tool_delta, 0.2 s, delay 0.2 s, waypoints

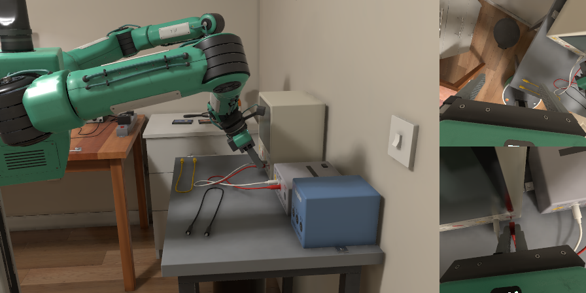R 108 418 1136, 51 86 3, 6 0 -100, 10. L -27 218 1421, 0 100 0, 33 0 -94, 110. Base. Camera 470, -1 30 95, 100 2 0

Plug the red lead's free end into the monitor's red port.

R518501508500500501490 L500500500500500500500 B500500500
